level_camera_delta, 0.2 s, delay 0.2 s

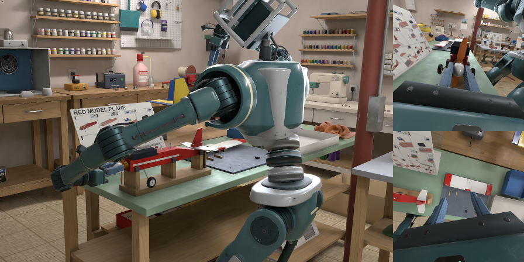R 73 57 1911, -23 94 26, 33 -17 93, 56. L -269 409 1394, 69 -1 72, 72 10 -69, 25. Base. Camera 517, 0 19 98, 100 -2 0

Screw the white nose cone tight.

R499500501 L499502500576499581497 B500500500
